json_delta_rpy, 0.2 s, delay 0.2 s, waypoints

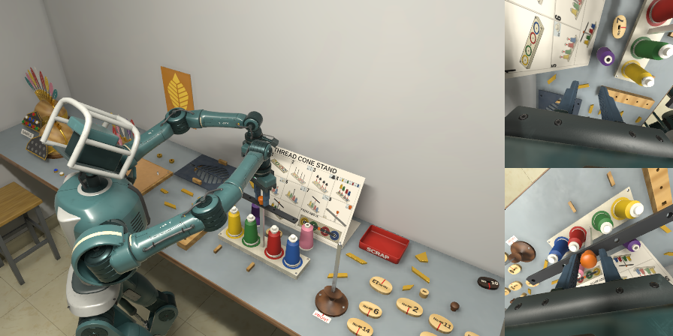R 559 6 262, 2 0 -100, -37 93 -1, 36. L 591 227 250, 2 2 -100, -75 -66 -3, 36. Base. Camera 262 -1091 1204, 19 79 -58, 97 -25 -2

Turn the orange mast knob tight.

{"right": {"position": {"x": 0.4, "y": -0.2, "z": -0.8}, "rotation": {"roll": -0.2, "pitch": 0.0, "yaw": 12.7}, "grip": 0.00}, "left": {"position": {"x": 0.6, "y": -0.6, "z": -1.1}}, "base": {"forward": 0.6, "left": -0.2, "turn_left": 0.0}}
